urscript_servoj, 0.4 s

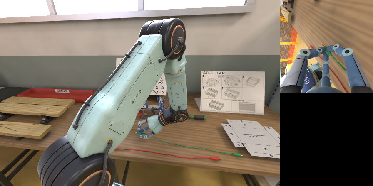R joints 35 44 115 51 61 18, 367 -72 55, 7 74 -67, -8 -66 -75, 9, tips 0 -10 145, 13 4 145, -12 5 146. Torso joints 316. Base. Camera -146 -158 578, 87 14 -47, 14 -99 -3
servoj([0.6135, 0.7621, 2.0058, 0.8885, 1.0564, 0.3066])
rq_move(239)
set_thumb([0.000, -0.010, 0.145])
set_index([0.013, 0.004, 0.145])
set_middle([-0.012, 0.005, 0.146])
set_torso([0.316])
set_base([0.000, 0.000, 0.0000])

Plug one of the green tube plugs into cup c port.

servoj([0.4306, 0.7085, 2.1288, 1.0685, 0.9695, 0.2770])
rq_move(255)
set_thumb([0.000, -0.010, 0.144])
set_index([0.004, 0.003, 0.141])
set_middle([-0.002, 0.003, 0.141])
set_base([0.000, 0.000, -0.0001])
